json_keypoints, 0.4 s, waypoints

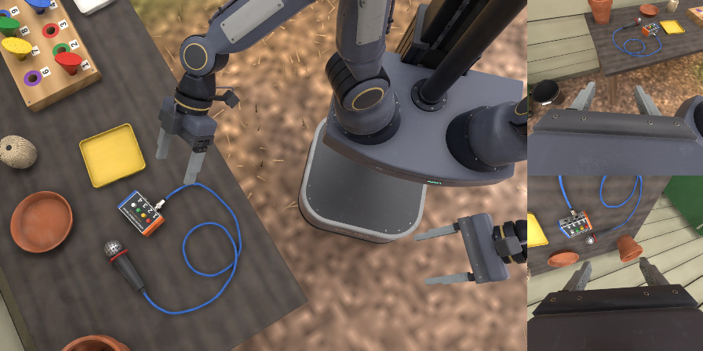R 345 -509 255, 76 -14 -64, 45 82 36, 85. L 403 -10 257, 33 -73 -60, -92 -39 -4, 69. Camera 523 -284 1039, -25 -7 -97, -25 97 0
{"right": {"points": [254.6, -492.9, 331.5, 321.5, -552.0, 235.7, 368.9, -466.6, 273.3]}, "left": {"points": [362.7, 77.1, 328.5, 362.1, -27.7, 255.2, 443.6, 7.0, 258.5]}}

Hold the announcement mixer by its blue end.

{"right": {"points": [278.0, -567.3, 301.9, 356.9, -608.8, 206.1, 367.2, -507.4, 227.2]}, "left": {"points": [332.7, -69.2, 279.8, 363.9, -169.1, 215.6, 408.0, -142.2, 216.1]}}
